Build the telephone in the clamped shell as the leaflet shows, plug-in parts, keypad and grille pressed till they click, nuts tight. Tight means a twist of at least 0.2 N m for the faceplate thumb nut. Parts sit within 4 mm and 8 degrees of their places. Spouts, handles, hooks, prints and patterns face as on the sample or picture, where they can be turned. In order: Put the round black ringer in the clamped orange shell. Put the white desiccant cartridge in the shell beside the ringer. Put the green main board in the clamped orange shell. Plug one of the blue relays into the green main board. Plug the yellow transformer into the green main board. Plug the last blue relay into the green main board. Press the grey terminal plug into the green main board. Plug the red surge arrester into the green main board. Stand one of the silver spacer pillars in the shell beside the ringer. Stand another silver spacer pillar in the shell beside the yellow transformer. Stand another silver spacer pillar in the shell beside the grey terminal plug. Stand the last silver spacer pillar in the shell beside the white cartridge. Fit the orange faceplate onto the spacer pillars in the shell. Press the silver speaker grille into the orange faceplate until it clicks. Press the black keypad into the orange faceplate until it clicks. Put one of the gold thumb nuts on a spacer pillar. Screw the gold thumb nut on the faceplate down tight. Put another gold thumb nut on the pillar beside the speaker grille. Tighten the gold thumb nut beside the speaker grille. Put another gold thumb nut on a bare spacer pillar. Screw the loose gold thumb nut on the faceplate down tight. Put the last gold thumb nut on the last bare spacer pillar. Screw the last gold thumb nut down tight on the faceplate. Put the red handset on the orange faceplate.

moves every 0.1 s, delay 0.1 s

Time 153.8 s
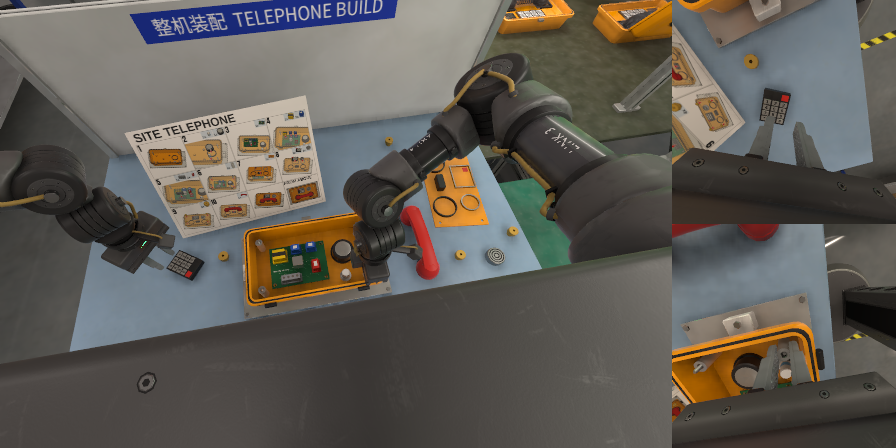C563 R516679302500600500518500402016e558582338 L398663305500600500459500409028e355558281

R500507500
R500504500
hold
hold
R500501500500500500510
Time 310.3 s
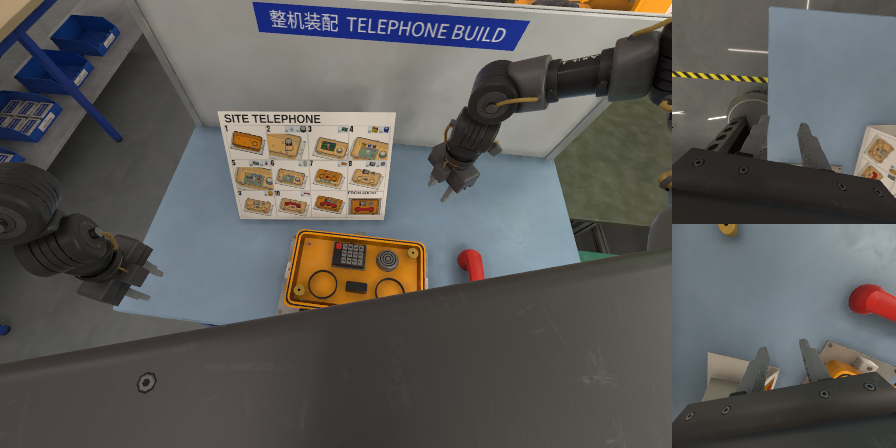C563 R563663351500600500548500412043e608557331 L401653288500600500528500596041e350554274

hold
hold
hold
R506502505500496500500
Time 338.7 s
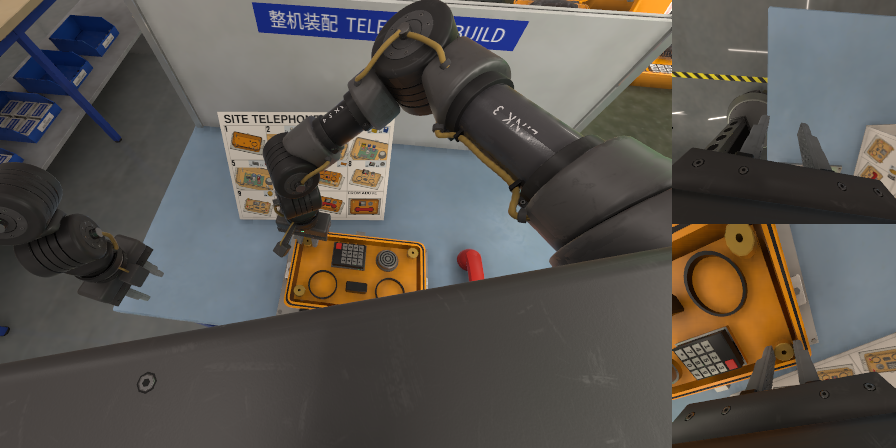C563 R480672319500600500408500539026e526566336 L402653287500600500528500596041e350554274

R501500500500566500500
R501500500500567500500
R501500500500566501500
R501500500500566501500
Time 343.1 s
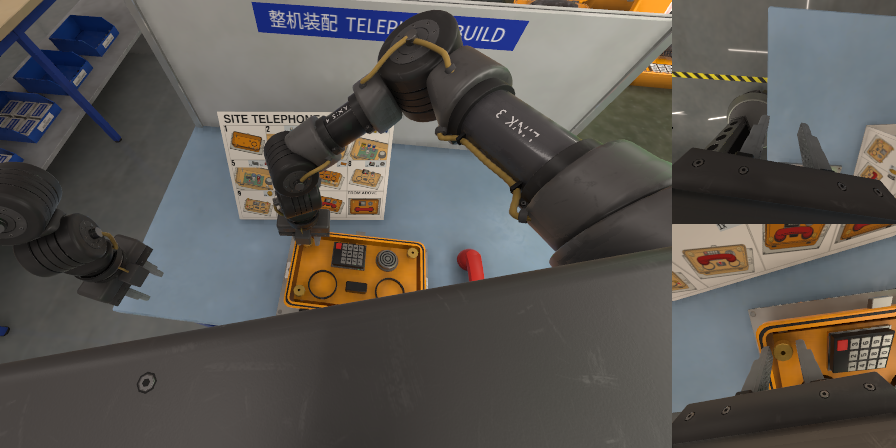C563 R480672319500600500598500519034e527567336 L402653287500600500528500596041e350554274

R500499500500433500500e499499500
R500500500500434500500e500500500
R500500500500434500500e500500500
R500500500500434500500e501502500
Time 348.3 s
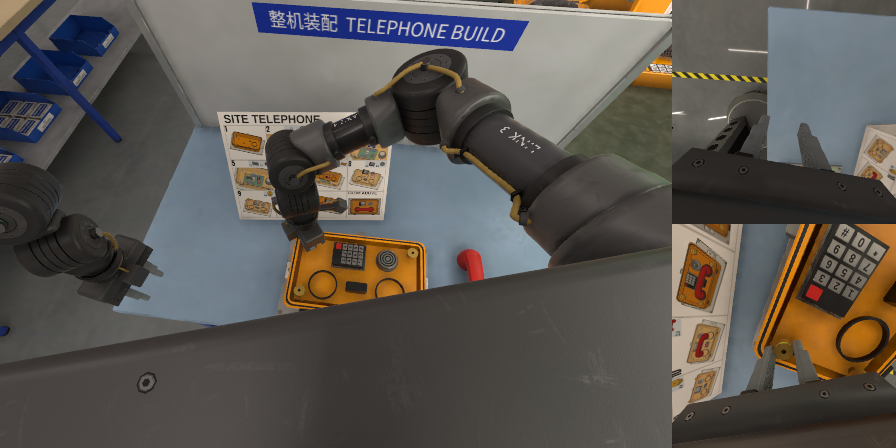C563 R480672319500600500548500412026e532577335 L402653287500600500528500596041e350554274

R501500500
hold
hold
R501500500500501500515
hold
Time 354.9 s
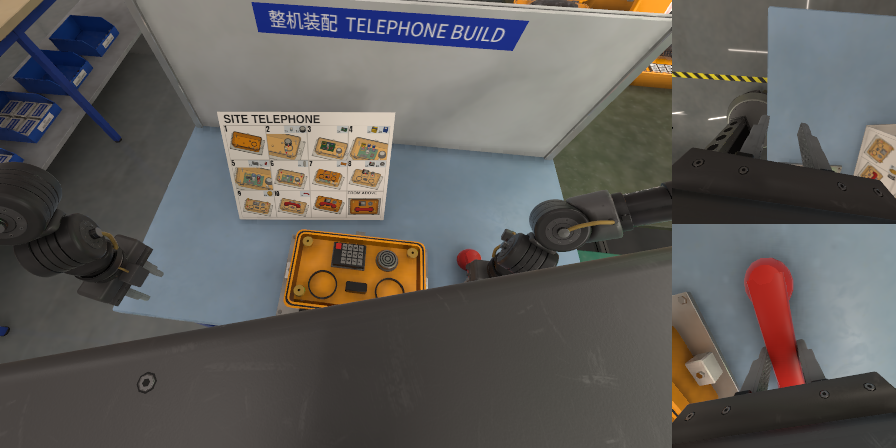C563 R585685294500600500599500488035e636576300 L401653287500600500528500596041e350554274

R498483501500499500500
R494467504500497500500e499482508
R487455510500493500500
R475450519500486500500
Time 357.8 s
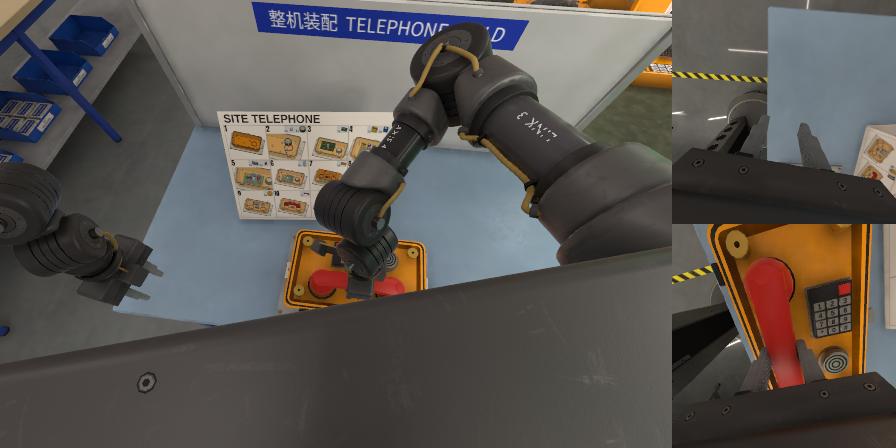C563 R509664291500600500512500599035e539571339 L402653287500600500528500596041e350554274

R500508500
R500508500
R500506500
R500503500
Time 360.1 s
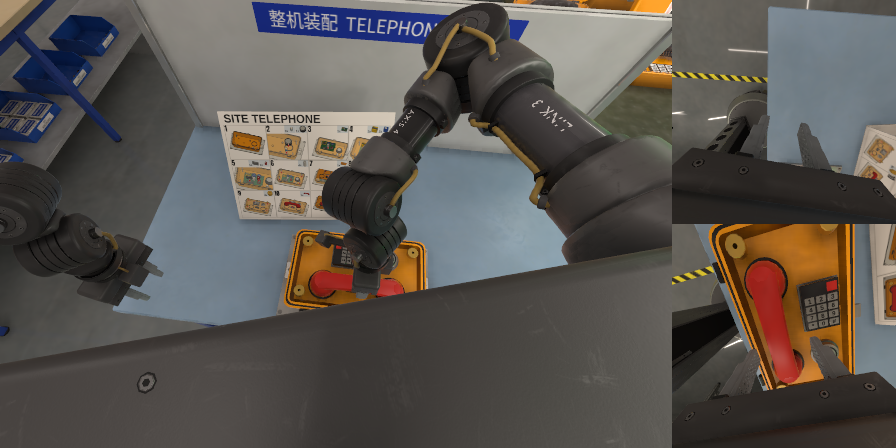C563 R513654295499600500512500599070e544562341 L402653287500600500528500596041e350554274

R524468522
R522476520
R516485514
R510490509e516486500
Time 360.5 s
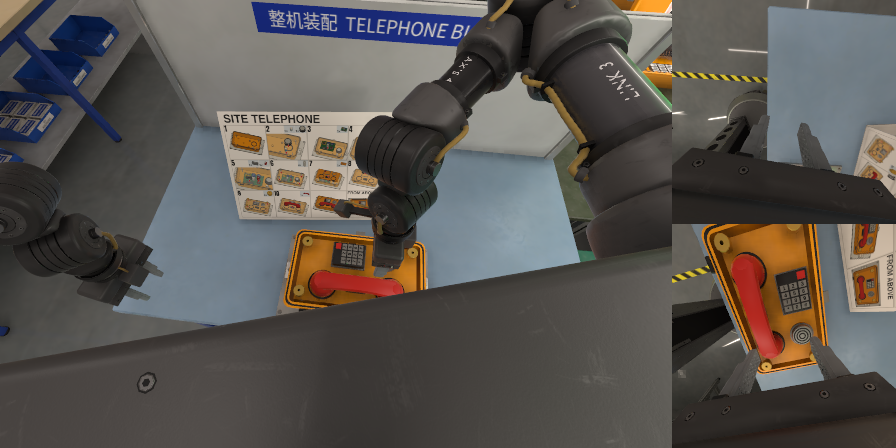C563 R520644302499600499512501599070e556552343 L401653287500600500528500596041e350554274

R504495504e506490500
Re502496500
hold
hold
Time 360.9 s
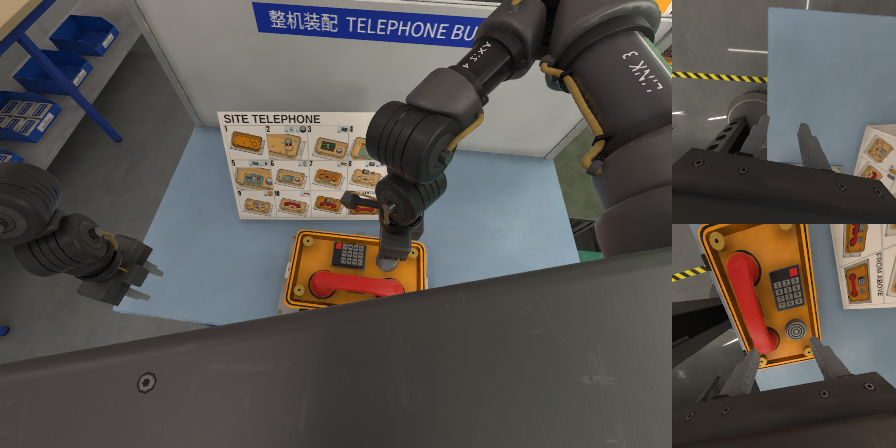C563 R522643303500600499512501599070e561549344 L402653288500600500528500596041e350554274

hold
hold
hold
hold
hold
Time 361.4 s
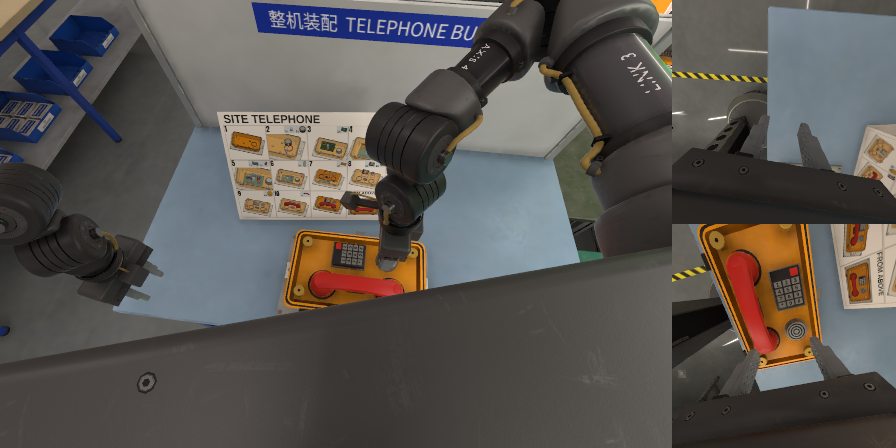C563 R522643303500600499512501599070e561549343 L402653287500600500528500596041e350554274

hold
hold
hold
R500500500
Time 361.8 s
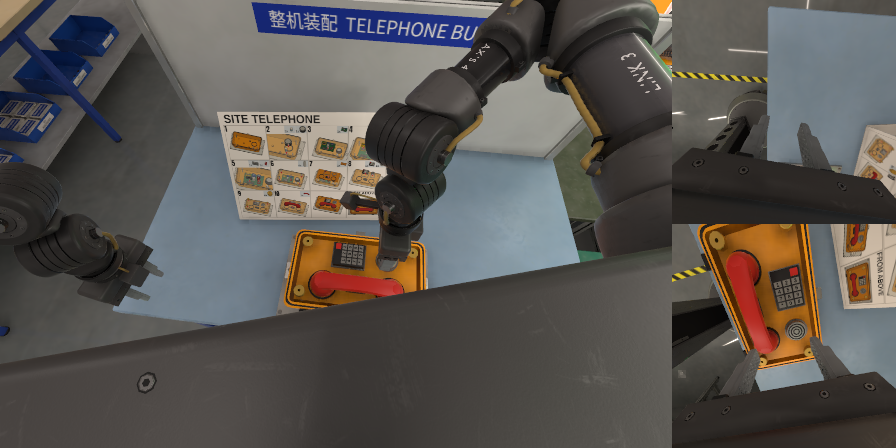C563 R522643303499600499512501599070e561549343 L401653287500600500528500596041e350554274

hold
hold
hold
hold
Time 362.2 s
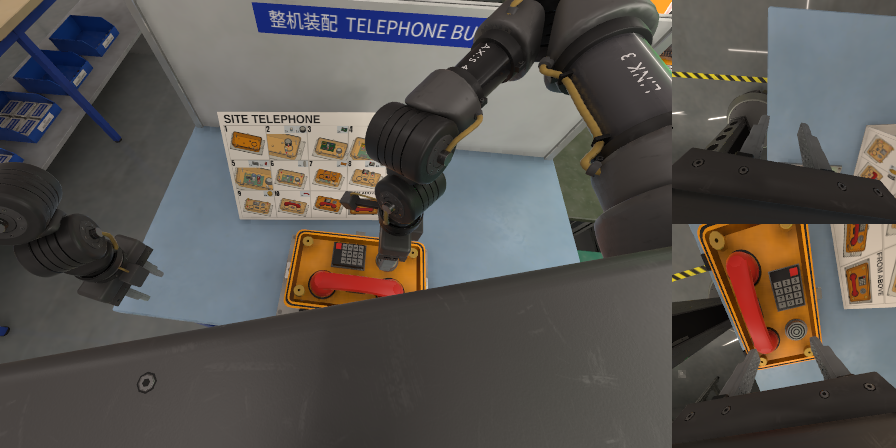C563 R522643303500600499512501599070e561549343 L402653287500600500528500596041e350554274

done
